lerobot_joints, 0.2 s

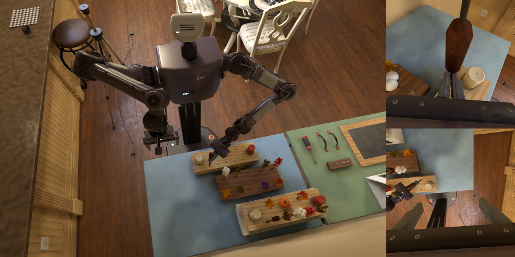R joints 160 35 -131 115 -75 51 156, 403 -185 576, 0 0 -100, 0 -100 0, 110. L joints 43 58 -97 116 -3 -17 -130, 376 45 176, 37 -65 -67, -87 -50 0, 3. Torso joints 908. Base. Camera 816 -113 1486, -45 7 -89, 19 98 -3
{"right_j1.pos": 160.1, "right_j2.pos": 34.8, "right_j3.pos": -131.3, "right_j4.pos": 114.8, "right_j5.pos": -75.2, "right_j6.pos": 50.8, "right_j7.pos": 155.6, "right_grip.pos": 100, "left_j1.pos": 43.2, "left_j2.pos": 58.2, "left_j3.pos": -97.4, "left_j4.pos": 115.7, "left_j5.pos": -3.4, "left_j6.pos": -16.6, "left_j7.pos": -130.5, "left_grip.pos": 3, "t1.pos": 908.1, "forward.pos": 0.0, "left.pos": 0.0, "turn_left.pos": 0.0}

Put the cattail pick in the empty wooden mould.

{"right_j1.pos": 160.1, "right_j2.pos": 34.8, "right_j3.pos": -131.3, "right_j4.pos": 114.8, "right_j5.pos": -75.2, "right_j6.pos": 50.8, "right_j7.pos": 155.7, "right_grip.pos": 100, "left_j1.pos": 42.4, "left_j2.pos": 57.5, "left_j3.pos": -97.7, "left_j4.pos": 114.3, "left_j5.pos": -2.4, "left_j6.pos": -15.9, "left_j7.pos": -131.2, "left_grip.pos": 0, "t1.pos": 908.1, "forward.pos": 0.0, "left.pos": 0.0, "turn_left.pos": 0.0}
